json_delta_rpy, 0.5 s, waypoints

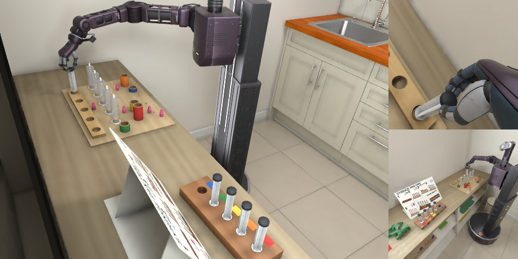R 669 -120 146, 0 0 -100, 82 57 0, 21, tips 13 23 104, 20 55 105, 5 57 105, -8 34 53, -18 33 48. Base. Camera 548 1321 765, -26 -78 -56, -96 28 6

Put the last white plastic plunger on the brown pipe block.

{"arm": {"position": {"x": 0.4, "y": 0.1, "z": 28.2}, "rotation": {"roll": -0.1, "pitch": -0.1, "yaw": 0.0}, "grip": 0.08, "thumb": {"thumb_x": 0.9, "thumb_y": 16.5, "thumb_z": -5.0}, "index": {"index_x": -1.2, "index_y": -8.9, "index_z": -3.0}, "middle": {"middle_x": 0.0, "middle_y": -10.0, "middle_z": -4.0}, "ring": {"ring_x": 0.0, "ring_y": 0.0, "ring_z": -2.8}, "little": {"little_x": 0.1, "little_y": 0.0, "little_z": -2.7}}, "base": {"forward": 0.0, "left": 0.2, "turn_left": 0.0}}
